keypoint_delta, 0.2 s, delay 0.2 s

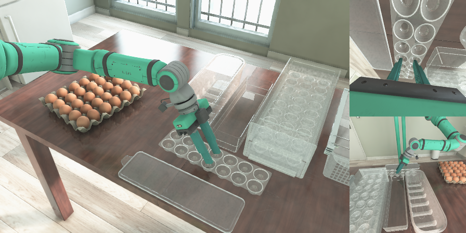R 117 682 618, 44 85 -30, 56 0 83, 38. Camera 726, 0 65 76, 100 0 0

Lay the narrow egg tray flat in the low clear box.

R501507499501500500501500500
